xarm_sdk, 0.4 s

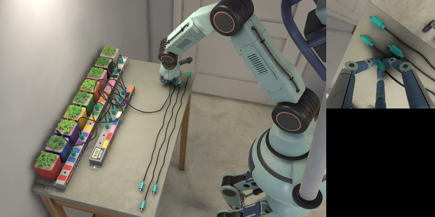R 441 -279 867, 3 -36 -93, -8 93 -36, 15, tips 0 -19 146, 12 7 146, -12 7 146. Base. Camera 214 810 1909, 16 -65 -74, -97 -23 0
arm.set_servo_cartesian([440.8, -279.3, 867.1, -159.0, -0.2, -175.4])
arm.set_gripper_position(92)
arm.move_thumb(0.0, -19.3, 146.5)
arm.move_index(12.4, 6.8, 146.3)
arm.move_middle(-11.8, 6.5, 146.3)
base.move(0.0, 0.0, 0.0)

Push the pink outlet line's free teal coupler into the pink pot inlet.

arm.set_servo_cartesian([439.9, -270.8, 884.3, -158.9, -0.2, -175.5])
arm.set_gripper_position(213)
arm.move_thumb(0.0, 16.1, 122.2)
arm.move_index(-27.1, -15.4, 106.1)
arm.move_middle(27.4, -16.1, 105.5)
